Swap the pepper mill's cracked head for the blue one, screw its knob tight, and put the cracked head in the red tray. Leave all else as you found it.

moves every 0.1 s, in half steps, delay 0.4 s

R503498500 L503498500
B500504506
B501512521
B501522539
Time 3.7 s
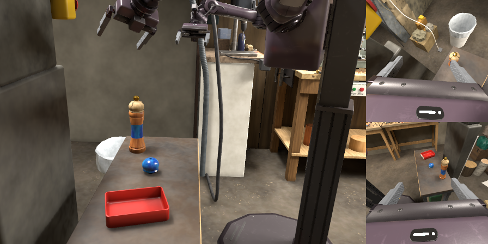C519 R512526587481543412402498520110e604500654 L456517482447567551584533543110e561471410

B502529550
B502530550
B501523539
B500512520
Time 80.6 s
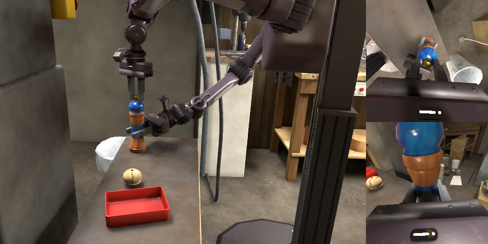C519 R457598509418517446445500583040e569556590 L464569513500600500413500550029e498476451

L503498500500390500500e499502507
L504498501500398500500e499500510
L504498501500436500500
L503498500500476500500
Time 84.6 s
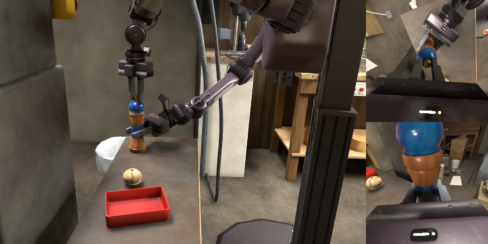C519 R457598509418517446445500583040e569555590 L464569513500600501579500438020e501467455

hold
hold
hold
hold
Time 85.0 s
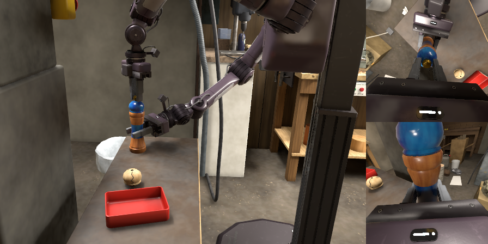C519 R457598509418517446445500583040e569556590 L464569513500600500565500424029e501466455

hold
L504496501
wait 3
L503498500500454500500
L503498500500406500500
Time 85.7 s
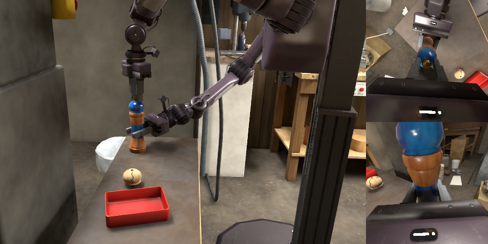C519 R457598509418517446445500583040e569556590 L464569513500600500565500424029e501466455

L503498500500390500500
L503498500500390500500
L501498501500390500500
L501500501500390500500
L503500500500390500500
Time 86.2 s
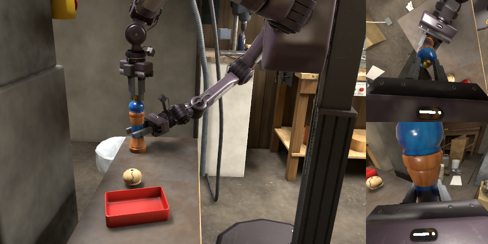C519 R457598509418517446445500583040e569556590 L464569513500600500587500451029e500468454

L503498500500390500500e496516504
L503498500500390500500e499500510
L503498500499390501500
L504498501500390500500e499500507
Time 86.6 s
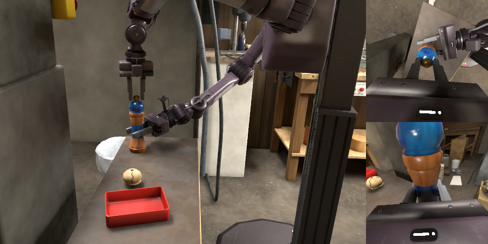C519 R457598509418517446445500583040e569556590 L464569513500600500595500532029e499474452

L503498500500388500500
L501496501500388500500e499498510
L503500500500390500500
L503498500499390501500e500498506
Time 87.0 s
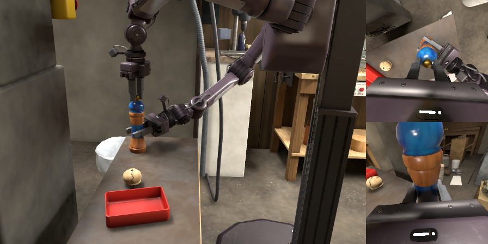C519 R457598509418517446445500583040e569556591 L464569513500600500540500592029e498476451

L504498498500390500500e499498510
L503496500500390500500e499498510
L503498500500388500500e498504509
L503498503500390500500e499502507
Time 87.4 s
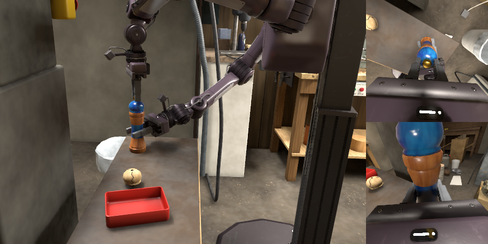C519 R457598509418517446445500583040e569556590 L464569513500600500459500591029e498476451

L504500501500390500500e498506509
L503498500500390500500e499500507
L503498500500388500500e499502507
L503498500499390501500e499500507
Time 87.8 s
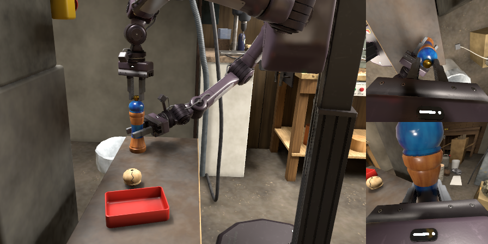C519 R457598509418517446445500583040e569556590 L464569513500600500405500530029e498476452

L503500500499398501500
L504498501500436500500
L503498500
hold
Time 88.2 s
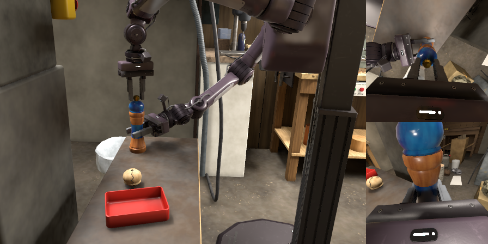C519 R457598509418517446445500583040e569556591 L464569513500600500414500449029e498476452

L503498500500500500471
hold
hold
hold
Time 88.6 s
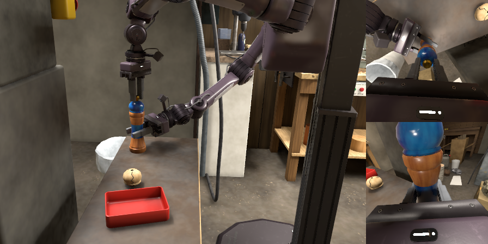C519 R457598509418517446445500583040e569555590 L464569513500600500448500415029e498477451

hold
hold
L504498501500508500500
L504498501500546500500e502488510
L504498501500588500500
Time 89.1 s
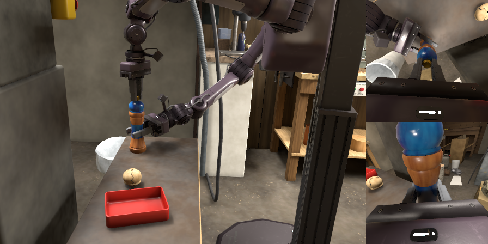C519 R457598509418517446445500583040e569555590 L464569513500600500448500414020e498477451

L503498500500608500500
L501498501500610500500e505476515
L501498501500610500500
L504498501500610500500
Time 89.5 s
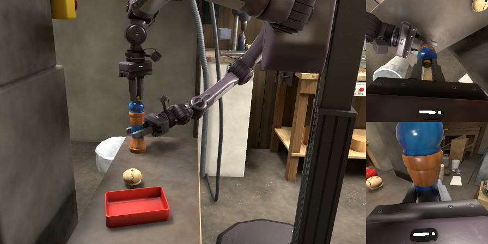C519 R457598509418517446445500583040e569556590 L464569513500600500429500429020e498476452

L504498501500610500500
L504498501500612500500e502492513
L503498500500610500500e497506506
L503498500500610500500
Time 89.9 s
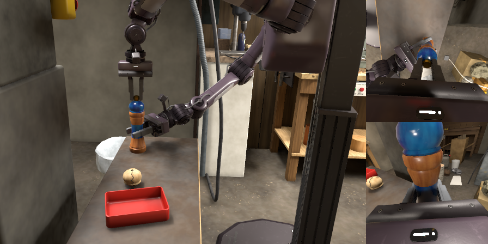C519 R457598509418517446445500583040e569556590 L464569513500600500400500505020e499471454

L503498500500610500500e499502507
L503498500500610500500e497508506
L503500500499610499500e497506506
L503498500499610499500e497506506
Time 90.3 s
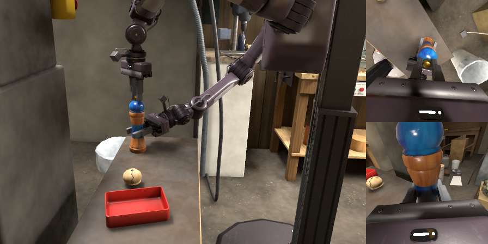C519 R457598509418517446445500583040e569556590 L464569513500600500437500577020e500469455

L504500498500612500500
L504500498500610500500e499502504
L503500500500610500500e496508504
L503500500499610499500e498504509
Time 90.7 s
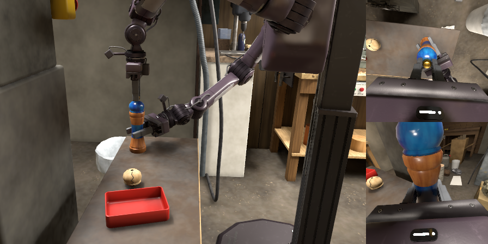C519 R457598509418517446445500583040e569556591 L464569513500600500515500599020e500469455

L503500500500610500500e499502507
L504500501500612500500e500500506
L503500500500612500500e497506506
L503500500500612500500e497504506
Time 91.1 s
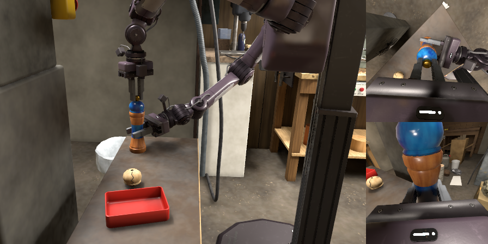C519 R457598509418517446445500583040e569556590 L464569513500600500583500555020e500469454

L503500500500610500500e497506506
L503500500500602500510
L503500500499564499509
hold
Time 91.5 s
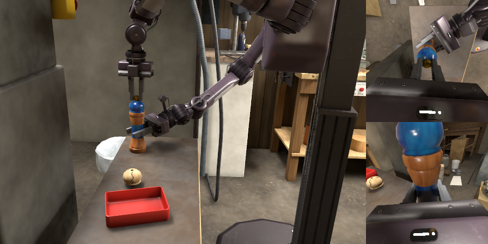C519 R457598509418517446445500583040e569556590 L464569513500600500597500475020e500469455

L503500500500504500500
hold
hold
hold
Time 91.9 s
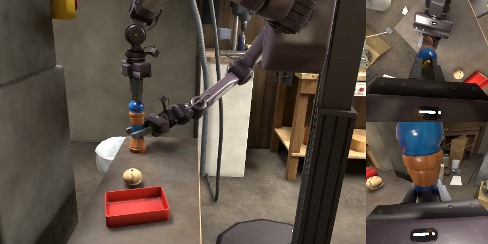C519 R457598509418517446445500583040e569556590 L464569513500600500566499425025e500468455

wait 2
L503498500499454501500
L503498500499410501500
L503498500500396500500
L503498500500396500500
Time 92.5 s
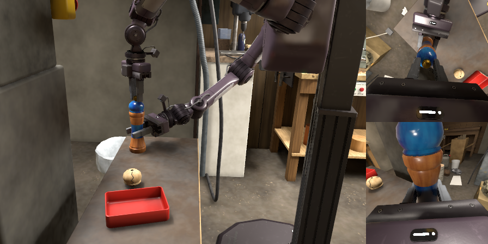C519 R457598509418517446445500583040e569556591 L464569513500600500565500424029e500467455

L504498501500394500500
L503498500500394503500
L503498500500394503500e496518499
L503498503500394500500e499502507
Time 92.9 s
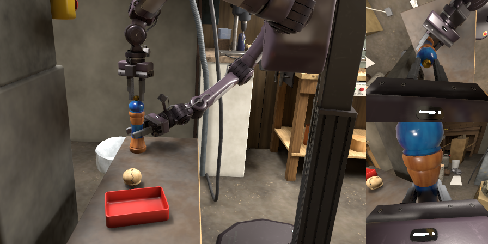C519 R457598509418517446445500583040e569556591 L464569513500600500595500468029e499471454

L501498501500394500500
L501496501500394500500e500498506
L503498500500394500500
L504496501500394503500e499498507
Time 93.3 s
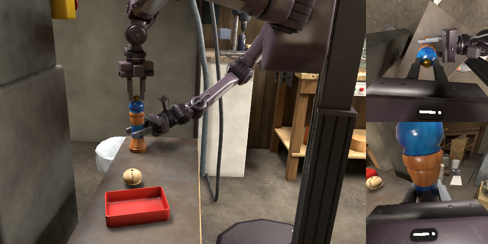C519 R457598509418517446445500583040e569556591 L464569513500600500589500546029e498476452

L506500500499394501500
L503498500500396500500e499498510
L503500500500394500500
L501496501501394501500e500500503
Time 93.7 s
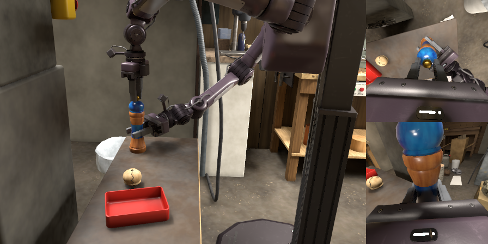C519 R457598509418517446445500583040e569556591 L463569513500600500529500596029e498476452

L503498500501394501500e499500507
L503496500500394500500e499498510
L504498501500394500500e499502507
L501498501500394500500e499502507
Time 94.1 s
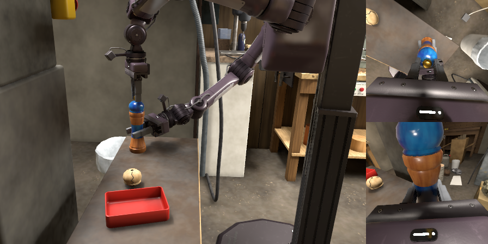C519 R457598509418517446445500583040e569556590 L464569513500600500451500587029e498476452

L503498500500394500500e499502507
L503498500500394500500e497506506
L504498501500394500500e498504509
L503498500500394500500e499502507
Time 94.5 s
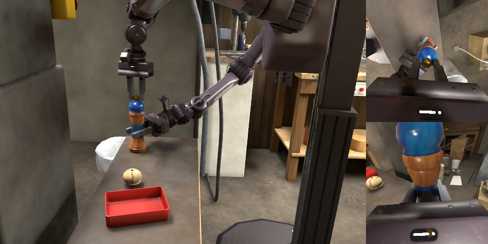C519 R457598509418517446445500583040e569556590 L464569513500600500403500526029e498476452

L503498500500394503500e500498506
L503498500501402501500
L503498503500438500500
hold
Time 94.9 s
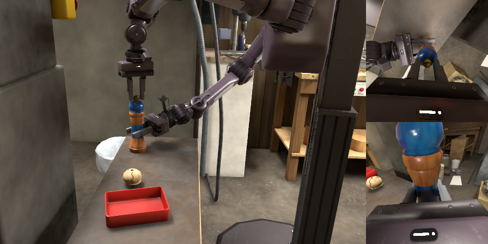C519 R457598509418517446445500583040e569555590 L464569513500600500415500448029e498476452

hold
L503498500500500500471
hold
hold
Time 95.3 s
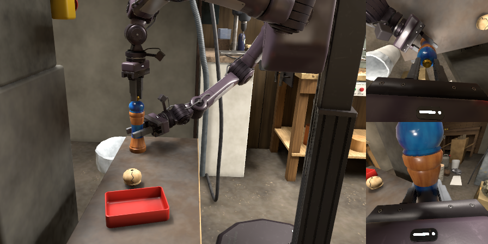C519 R457598509418517446445500583040e569556591 L464569513500600500465500406029e498477451

hold
hold
hold
L504498501500508500500
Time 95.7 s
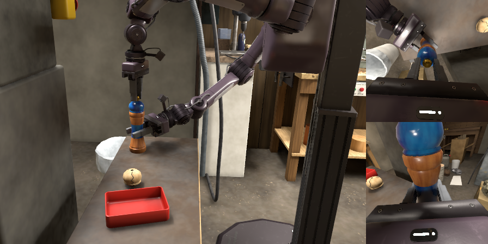C519 R457598509418517446445500583040e569556591 L463569513500600500466499406021e498477452

L504498501500544500500
L504498501500584500500e503480511
L503498500500602500500
L503498500500604500500
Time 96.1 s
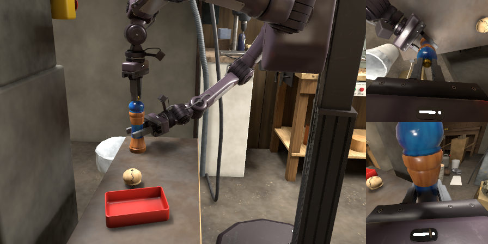C519 R457598509418517446445500583040e569556591 L463569513500600499465499406020e498477452

L503498500500604500500e505478515
L503498500500604500500
L503498500499604501500
L503498500497606500500e501496514
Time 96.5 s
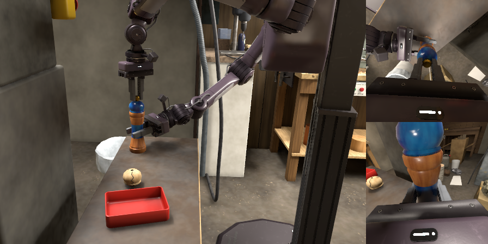C519 R457598509418517446445500583040e569556590 L464569513500600500417500444020e499473452

L503498500497606500500e498504509
L503498500500604500500
L503498500500604500500e497506506
L503498500500604500500
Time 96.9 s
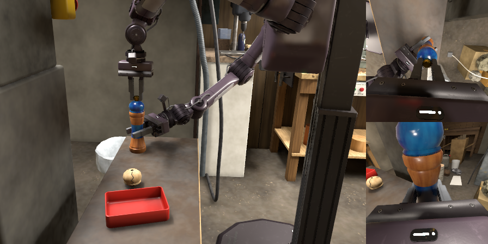C519 R457598509418517446445500583040e569556590 L464569513499600500402499519020e500469454

L501500501500606500500e499502507
L501498501499606501500e498504509
L503500500499604501500e497506506
L503500500500604500500e499502507
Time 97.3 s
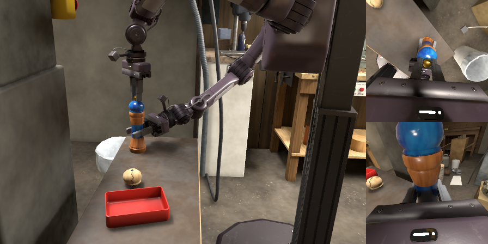C519 R457598509418517446445500583040e569556590 L464569513500600500445500584020e500469454

L503500500500606500500e498504509
L503500500499606501500e496508507
L503500500499604501500
L503500500499604501500e499502507
